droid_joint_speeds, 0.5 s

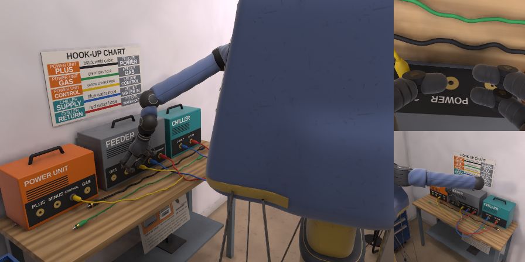R joints 75 57 -103 114 -55 -39 59, 715 -346 95, 41 -6 -91, 19 98 2, 28, tips 0 -26 159, 15 25 160, -15 25 160. Torso joints 871. Base. Camera -77 784 719, 36 -88 -31, -93 -38 -1

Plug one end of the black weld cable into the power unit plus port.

[0.04, -0.49, 0.01, -0.16, -0.39, 0.00, 0.54, 0.82, 0.000, 0.000, 0.000, 0.000, 0.000, 0.000, 0.000, 0.000, 0.000, -0.001, 0.000, 0.000, 0.000]
